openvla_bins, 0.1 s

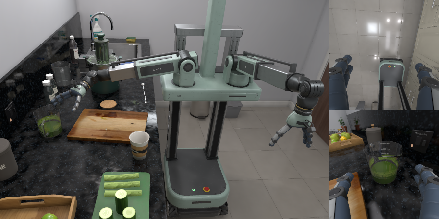R -535 -20 1307, -48 69 -54, -87 -29 39, 126, tips 0 -73 146, 12 72 147, -12 72 147. L 508 135 997, -5 85 52, -100 0 -9, 126, tips 0 75 145, 12 -74 147, -12 -74 147. Camera 797, 5 -85 -52

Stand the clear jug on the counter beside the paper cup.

125 133 123 128 128 128 255 128 128 128 128 128 128 128 128 128 128 128 128 128 128 128 255 128 128 128 128 128 128 128 128 128
